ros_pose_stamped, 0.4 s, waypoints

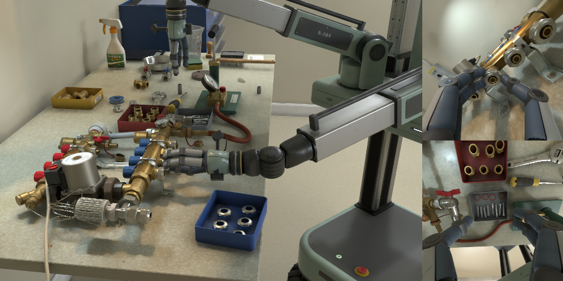R 605 -439 952, -1 0 -100, -71 -71 0, 70, tips 0 -44 144, 12 43 145, -12 43 145. L 849 -115 828, 73 -68 -7, -49 -45 -75, 24, tips 0 22 145, 12 -20 146, -12 -18 146. Camera 1353 737 1361, -54 -73 -43, -80 60 -1
right_pose: {position: {x: 0.6048, y: -0.4394, z: 0.9524}, orientation: {x: 0.924, y: -0.383, z: -0.005, w: 0.000}}
right_gripper: {position: 0.0701}
right_thumb: {thumb_x: 0.0000, thumb_y: -0.0441, thumb_z: 0.1440}
right_index: {index_x: 0.0115, index_y: 0.0433, index_z: 0.1451}
right_middle: {middle_x: -0.0115, middle_y: 0.0428, middle_z: 0.1453}
left_pose: {position: {x: 0.8486, y: -0.1152, z: 0.8278}, orientation: {x: -0.508, y: 0.525, z: -0.682, w: 0.033}}
left_gripper: {position: 0.0242}
left_thumb: {thumb_x: 0.0000, thumb_y: 0.0221, thumb_z: 0.1455}
left_index: {index_x: 0.0115, index_y: -0.0199, index_z: 0.1463}
left_middle: {middle_x: -0.0115, middle_y: -0.0184, middle_z: 0.1459}

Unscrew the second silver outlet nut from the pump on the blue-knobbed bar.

right_pose: {position: {x: 0.6045, y: -0.4392, z: 0.9527}, orientation: {x: 0.924, y: -0.383, z: -0.004, w: 0.001}}
right_gripper: {position: 0.0698}
right_thumb: {thumb_x: 0.0000, thumb_y: -0.0443, thumb_z: 0.1440}
right_index: {index_x: 0.0115, index_y: 0.0434, index_z: 0.1453}
right_middle: {middle_x: -0.0115, middle_y: 0.0425, middle_z: 0.1454}
left_pose: {position: {x: 0.8491, y: -0.1147, z: 0.8285}, orientation: {x: -0.397, y: 0.614, z: -0.662, w: 0.168}}
left_gripper: {position: 0.0327}
left_thumb: {thumb_x: 0.0000, thumb_y: 0.0265, thumb_z: 0.1456}
left_index: {index_x: 0.0115, index_y: -0.0241, index_z: 0.1465}
left_middle: {middle_x: -0.0115, middle_y: -0.0234, middle_z: 0.1460}
